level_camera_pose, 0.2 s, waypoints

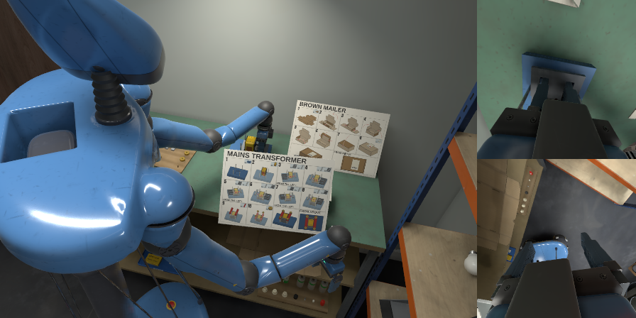R 344 1075 629, 0 100 0, 38 0 -93, 94. L 154 1025 1272, 0 100 0, -23 0 -97, 32. Base. Camera 1936, 3 65 76, 100 -4 0
R586769407500600500538500407094 L538756568500600500477500403032 B500500500

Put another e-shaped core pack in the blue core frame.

L534756569500600500477500403000
